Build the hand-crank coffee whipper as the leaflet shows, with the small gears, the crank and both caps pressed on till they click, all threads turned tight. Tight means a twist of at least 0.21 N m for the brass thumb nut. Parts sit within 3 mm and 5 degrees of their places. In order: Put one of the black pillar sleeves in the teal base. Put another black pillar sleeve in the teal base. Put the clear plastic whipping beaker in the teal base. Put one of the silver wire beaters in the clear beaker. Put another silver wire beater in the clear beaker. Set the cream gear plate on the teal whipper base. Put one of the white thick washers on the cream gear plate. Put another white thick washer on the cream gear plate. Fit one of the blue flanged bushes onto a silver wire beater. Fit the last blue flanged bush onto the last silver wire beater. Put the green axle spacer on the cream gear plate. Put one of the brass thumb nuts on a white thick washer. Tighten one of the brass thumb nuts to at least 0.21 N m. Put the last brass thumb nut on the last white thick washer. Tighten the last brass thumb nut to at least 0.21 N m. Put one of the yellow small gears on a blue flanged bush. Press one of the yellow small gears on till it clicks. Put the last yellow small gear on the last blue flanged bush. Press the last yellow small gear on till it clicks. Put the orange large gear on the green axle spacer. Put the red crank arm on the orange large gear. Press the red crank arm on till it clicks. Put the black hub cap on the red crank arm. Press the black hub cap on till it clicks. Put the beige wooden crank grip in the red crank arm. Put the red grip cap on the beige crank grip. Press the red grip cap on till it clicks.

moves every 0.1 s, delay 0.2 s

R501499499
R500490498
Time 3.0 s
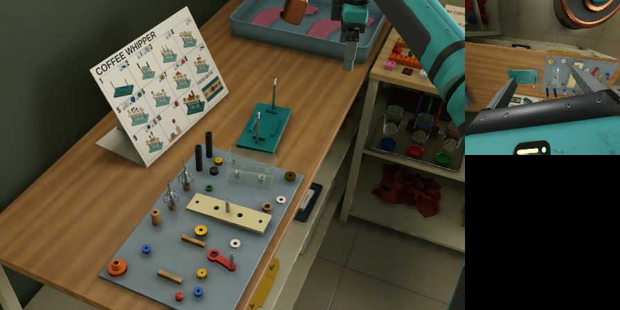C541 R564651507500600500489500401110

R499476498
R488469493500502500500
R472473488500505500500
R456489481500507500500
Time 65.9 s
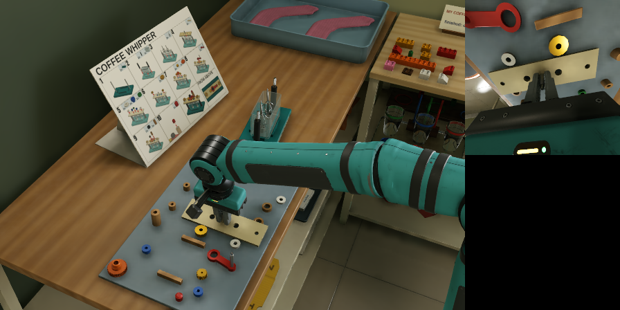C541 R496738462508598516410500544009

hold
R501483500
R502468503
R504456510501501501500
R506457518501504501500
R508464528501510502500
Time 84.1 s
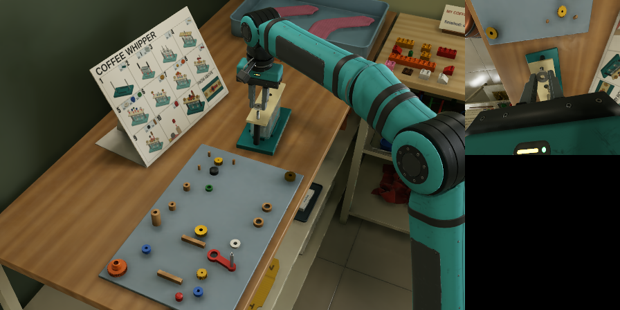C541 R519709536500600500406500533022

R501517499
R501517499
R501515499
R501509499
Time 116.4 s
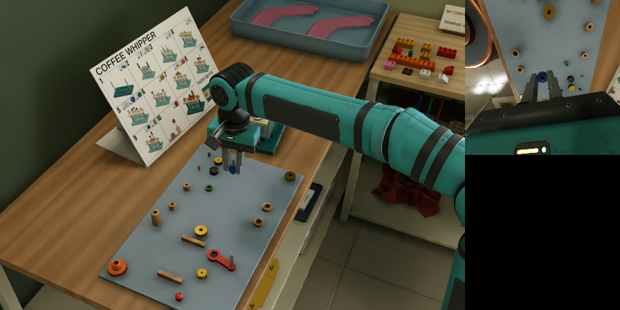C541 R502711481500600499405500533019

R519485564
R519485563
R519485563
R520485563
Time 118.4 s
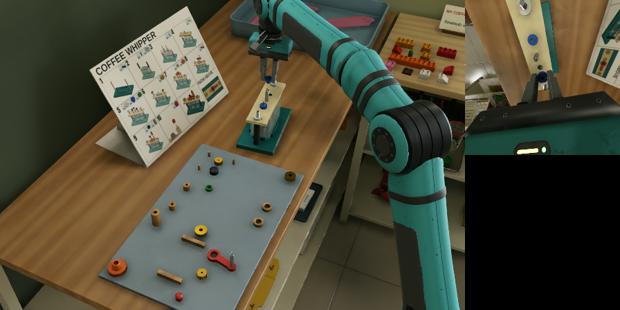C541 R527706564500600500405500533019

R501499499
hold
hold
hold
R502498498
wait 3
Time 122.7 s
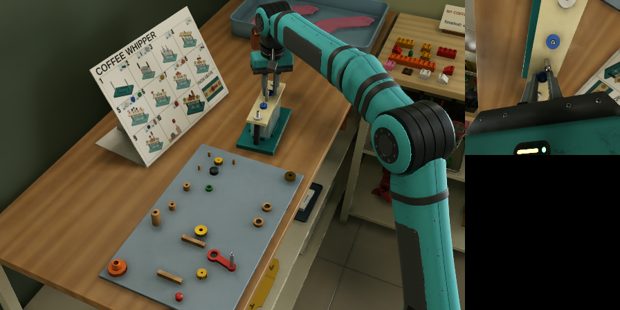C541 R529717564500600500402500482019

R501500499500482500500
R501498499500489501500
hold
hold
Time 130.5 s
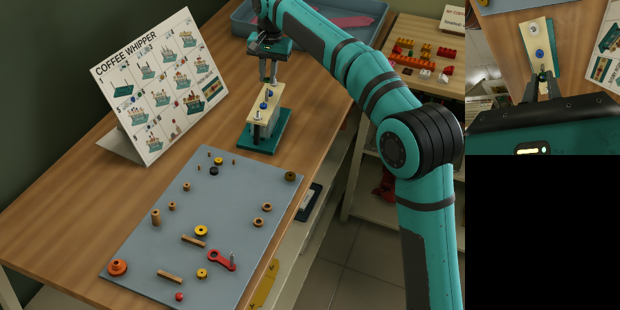C541 R526702556500600500406500533018

hold
hold
R501502499
R501506499
R501509499
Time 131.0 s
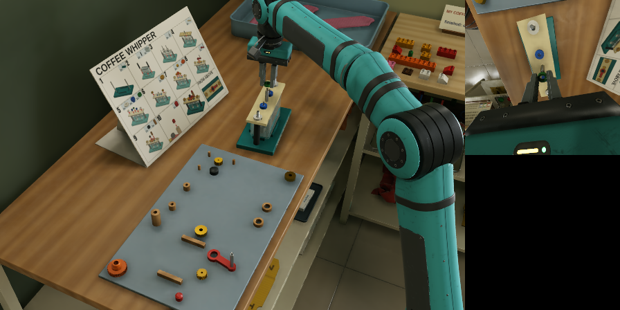C541 R526704556500600500406500533018

R501510499
R501509499
R501507499
R501504499
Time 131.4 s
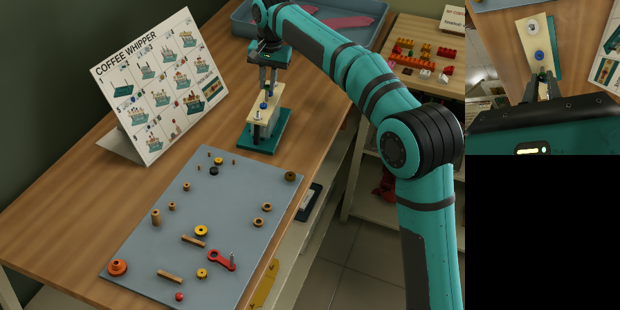C541 R526707556500600500406500533018

hold
hold
hold
R501507499
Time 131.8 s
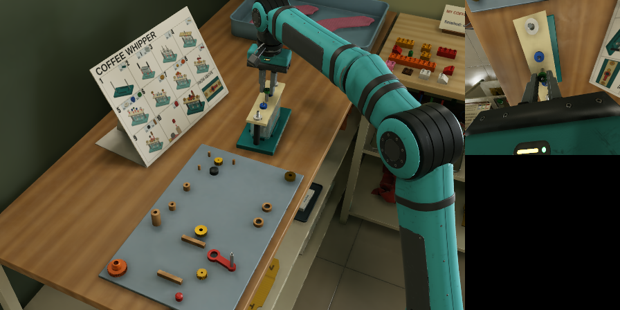C541 R526710556500600500406500533018

R500515499
R500520499
R500519499
R501512499
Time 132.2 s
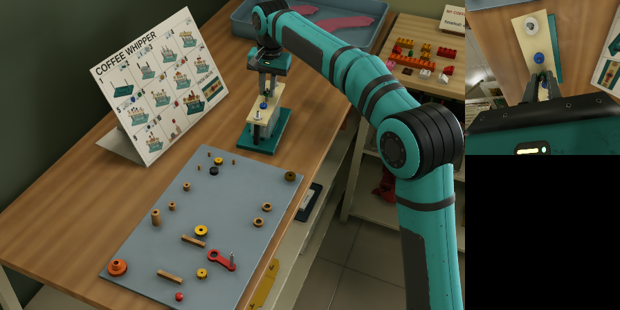C541 R526713556500600500406500533018

hold
hold
hold
R501499499500500500512
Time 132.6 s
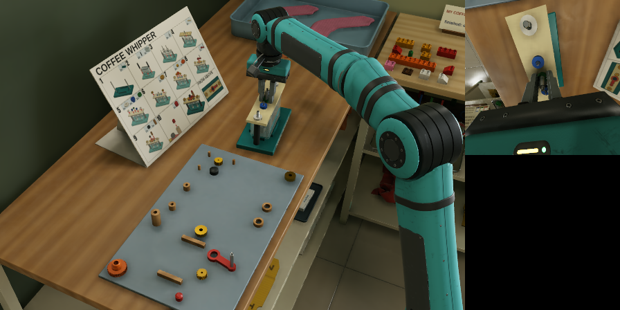C541 R526717556500600500406500533018

hold
hold
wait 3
R501483499
R501468497
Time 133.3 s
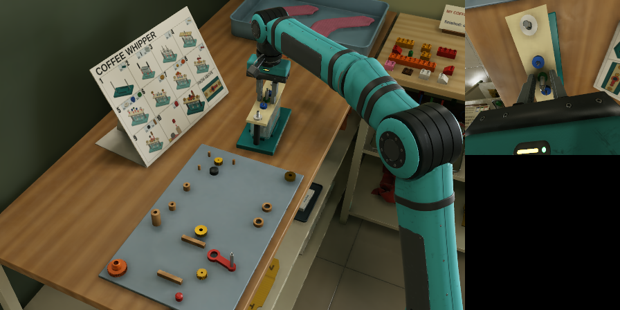C541 R526718556500600500406500533030

R503459491500498500500
R504463485500495500500
R505475484500488500500
R505486485500482500500
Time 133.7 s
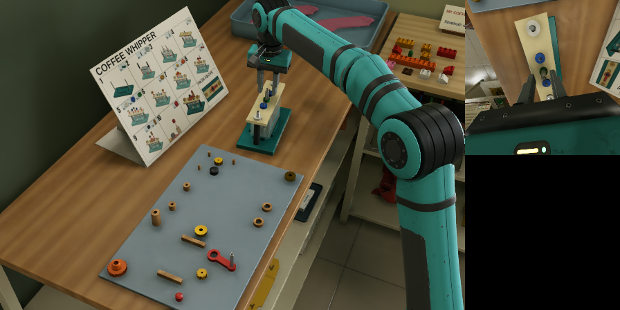C541 R526708555500600500405500532030

R504496486500478500500
R504500485500477500500
R505501483500476500500
R506503481500476500500
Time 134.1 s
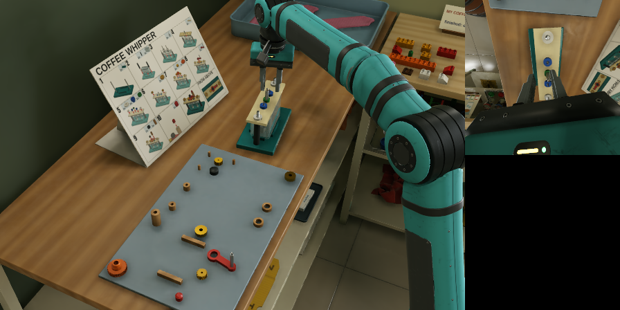C541 R527704550500600500401500511030

R506505480500476501500
R505506479500477501500
R506505478500477501500
R506505479500477500500
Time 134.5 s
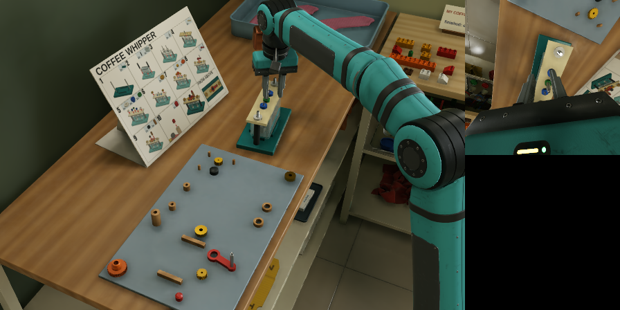C541 R529706543500600500402500482030

R506505479500476500500
R506506479500476500500
R506506479500477500500
R506505478500477500500
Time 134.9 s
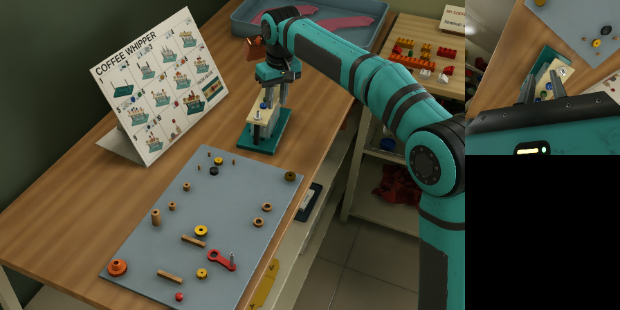C541 R531708536500600500411500454030

R506506479500477500500
R506505479500476500500
R506506479500477500500
R506506479500477500500
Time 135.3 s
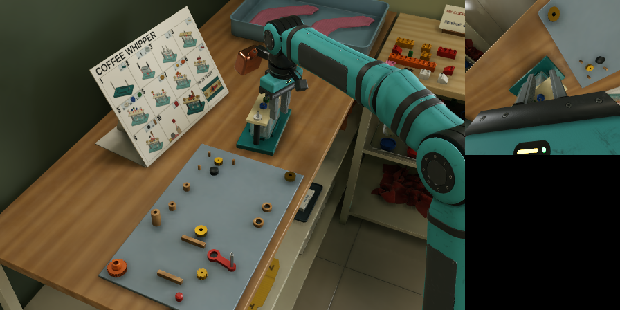C541 R532711529500600500428500431030

R506505479500477501500
R506506478500476501500
R506506478500476500500
R506506478500477500500
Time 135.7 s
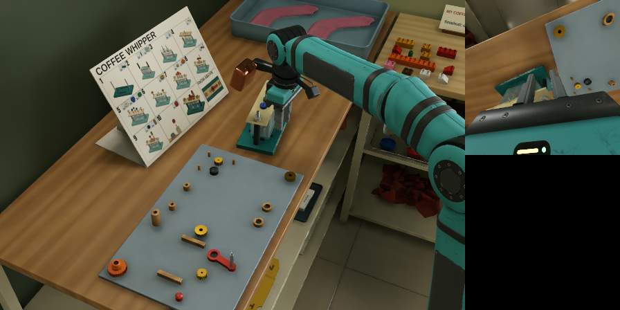C541 R534713522500600500450500413030

R506506479500477500500
R506505479500477500500
R506505480500476500500
R505506481500477500500
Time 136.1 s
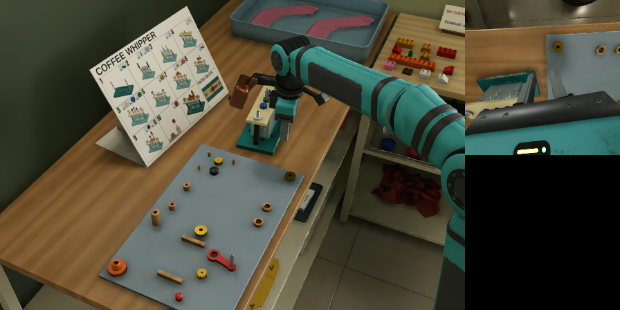C541 R536716515500600500477500403030

R505506484500477500500
R504507485499477500500
R504508487499477500500
R504510487500479500500
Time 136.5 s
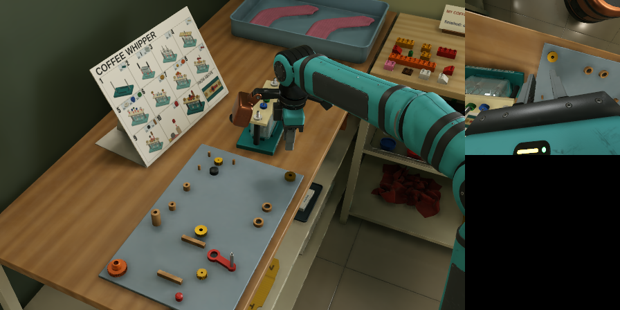C541 R537718508500600500506500400030

R504519486500486500500
R504528485
R503532488
R502528493
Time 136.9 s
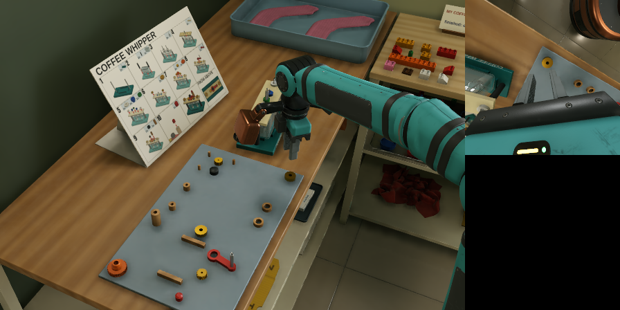C541 R538724504500600500529500404030

R502516497
R501507498
R501500499
hold
